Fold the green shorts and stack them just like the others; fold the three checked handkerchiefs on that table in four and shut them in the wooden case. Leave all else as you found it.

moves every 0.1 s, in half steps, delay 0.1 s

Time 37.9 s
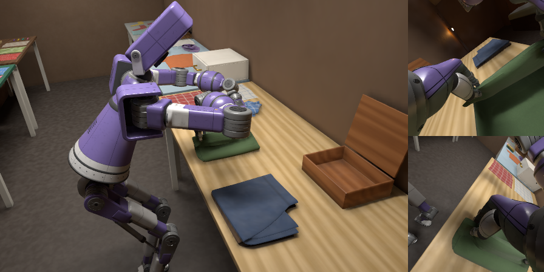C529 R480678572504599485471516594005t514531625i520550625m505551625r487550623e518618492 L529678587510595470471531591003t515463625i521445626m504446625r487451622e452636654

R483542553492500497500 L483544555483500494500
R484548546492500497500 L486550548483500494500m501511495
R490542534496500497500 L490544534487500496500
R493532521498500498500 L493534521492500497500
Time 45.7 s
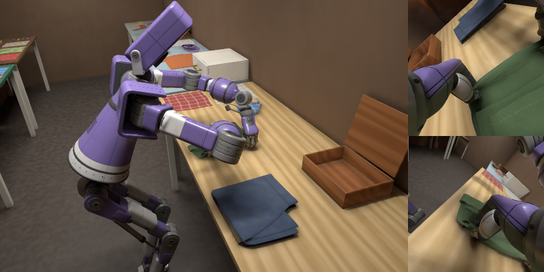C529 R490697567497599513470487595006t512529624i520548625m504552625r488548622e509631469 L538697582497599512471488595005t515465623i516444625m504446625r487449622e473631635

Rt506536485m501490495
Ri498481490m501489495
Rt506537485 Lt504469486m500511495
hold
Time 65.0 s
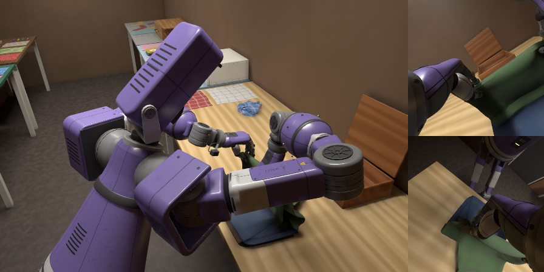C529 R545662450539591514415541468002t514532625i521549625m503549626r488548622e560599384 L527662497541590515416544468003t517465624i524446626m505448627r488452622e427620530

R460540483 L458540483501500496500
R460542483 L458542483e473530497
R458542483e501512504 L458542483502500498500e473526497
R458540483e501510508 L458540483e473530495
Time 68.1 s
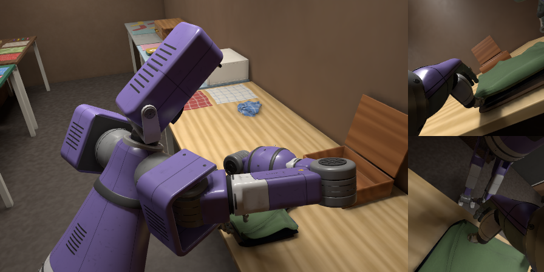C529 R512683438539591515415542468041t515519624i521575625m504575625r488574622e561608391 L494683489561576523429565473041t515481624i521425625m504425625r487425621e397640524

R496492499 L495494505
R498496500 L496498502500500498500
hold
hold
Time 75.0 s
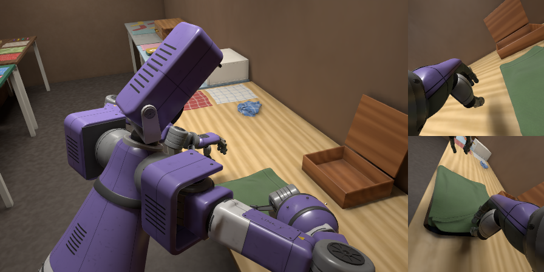C529 R538682436501600504516496599011t515534624i521560625m504561625r488562622e547615340 L501668514530593523426538444041t515481624i521425625m504425625r487425621e406620530

R479522511492504503500t500498500
R495520505
R508520503t500499500
R521522507
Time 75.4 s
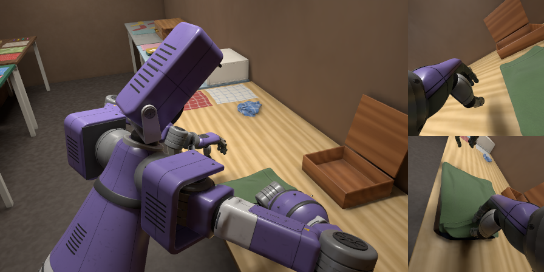C529 R535686438500600500519500598015t515532624i521562626m504562625r488562622e550617344 L501668514530593523426538444041t515481624i521425625m504425625r487425621e406620530

R532518510
R534510512e508492513 L500502500
R538504513e507492511
R540502513
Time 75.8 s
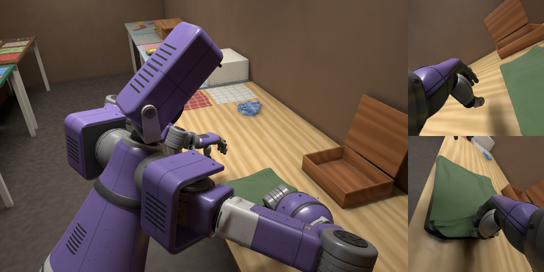C529 R541690440500600500518500598015t515532624i521562626m504562625r488562622e551617347 L501668514530593523426538444041t515481624i521425625m504425625r487425621e406620530

R538502511
R538502511
R540502513
R540502513
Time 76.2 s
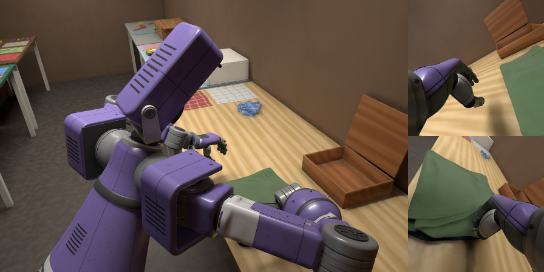C529 R550690443499600500518500598015t515532624i521562625m504561625r488562622e553616349 L501668514530593523426538444041t515481624i521425625m504425625r487425621e406620530

R538502511
R538502511
R540502511
R540502513
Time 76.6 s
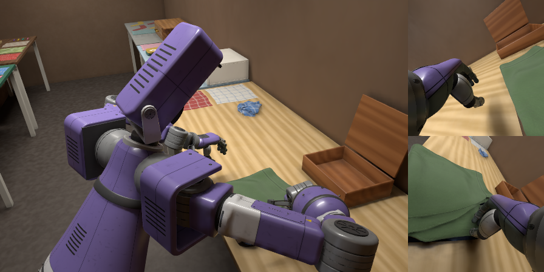C529 R558690445499600500518500598015t515532624i521561625m504562625r488562622e554616352 L501668514530593523426538444041t515481624i521425625m504425625r487425621e406621530

R536498512
R536490512
R529486508
R517484506
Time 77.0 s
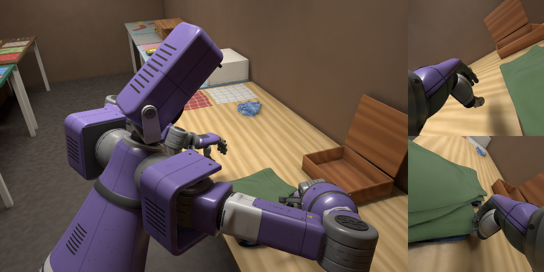C529 R566689448500600500518500598015t515532624i521562626m504562625r488562622e555616354 L501668514530593523426538444041t515481624i521425625m504425625r487425621e406621530

R506486503
hold
hold
hold
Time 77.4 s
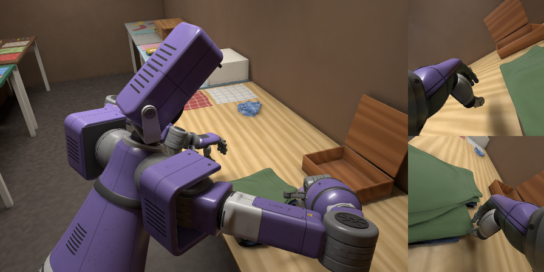C529 R568687448500600500518500598015t515532624i521562626m504562626r488562622e555615354 L501668514530593523426538444041t515481624i521425625m504425625r487425621e406621530

R500484500502504500500t500495500i500505500m500505500r500506500
R502466502504510498500t500489500i500511500m500511500r500509500
R501454506506514497500t500488500i500511500m500511500r500510500e496482488
R497452506508518497500r500508500
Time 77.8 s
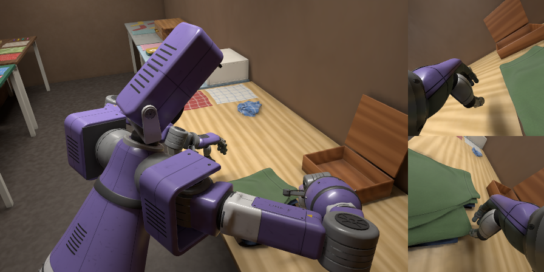C529 R568682449501600502523498597029t515525625i521569626m504569626r488569622e555613352 L501668514530593523426538444041t515481624i521425625m504425625r487425621e406621530

R491458507508522497500
R489468507508526497500
R485472508508526497500
R481470510510526497500
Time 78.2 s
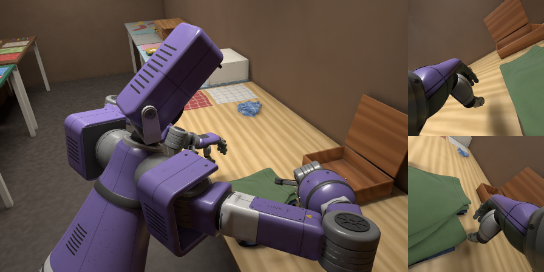C529 R566673451504600507540492591040t515519624i521574626m504574626r488575622e554612351 L501668514530593523426538444041t515481624i521425625m504425625r487425621e405621531

R479468513509526495500
R477468513507526495500
R479472513506522497500
R485482508504514499500
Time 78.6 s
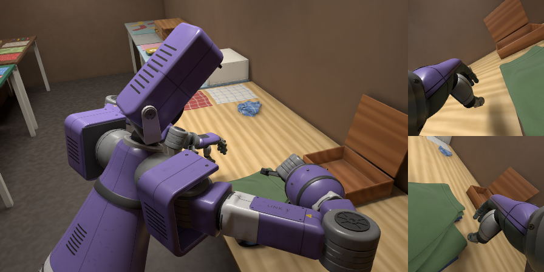C529 R562666453510599513556484581040t515519624i521574626m504574626r488575622e555612353 L501668514530593523426538444041t515481624i521425625m504425625r487425621e406621531

R493490505502508500500
hold
hold
hold
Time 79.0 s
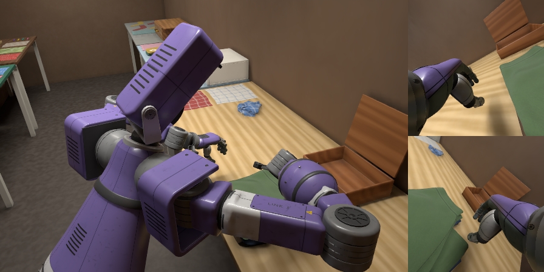C529 R560664454510599513560483578040t515519624i521574626m504574626r488575622e555612355 L501668514530593523426538444041t515481624i521425625m504425625r487425621e406621531

hold
B500501500
B501502500
B501504499
B501505499
B501506498
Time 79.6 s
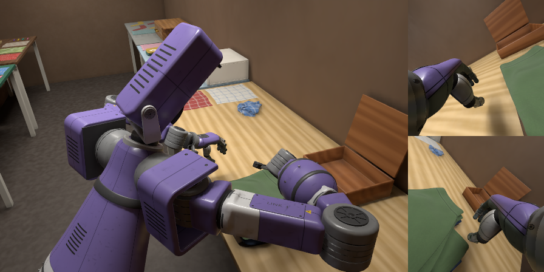C529 R560664455510599513561483578040t515519624i521574626m504574626r488575622e555612356 L501668515530593523426538444041t515481624i521425625m504425625r487425621e405621532

B502507498
B502508498
B502510498
B503511498
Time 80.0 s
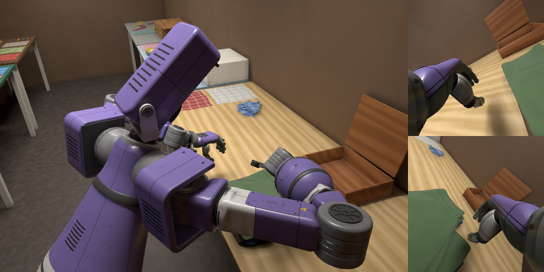C529 R558664457510599513561483577040t515519624i521574626m504574626r488575622e552612358 L500668517530593523426538445041t515481624i521425625m504425625r487425621e404621535

B503512498
B503513497
B503514496
B504516496
